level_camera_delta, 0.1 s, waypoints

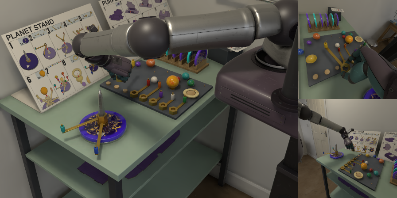R -102 664 1129, -6 91 41, 99 1 13, 13, tips 15 26 124, 15 65 126, 7 44 65, -10 41 58, -21 40 53. Base. Camera 764, 0 56 83, 100 0 0

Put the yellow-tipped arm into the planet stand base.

R488447449501456499487t503529489i505470487m500501498r500501498l500501498 B500501500
